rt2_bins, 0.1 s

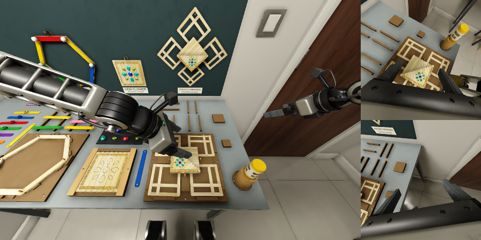R 478 -384 158, 56 27 -78, 43 -90 0, 108. L 339 -4 152, 19 -60 -78, -95 -30 0, 92. Base. Head 0 46. Camera 121 0 471, 70 0 -72, 0 -100 0

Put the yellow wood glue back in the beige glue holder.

0 128 128 128 128 128 128 5 134 146 127 128 128 132 29 128 128 128 128 128
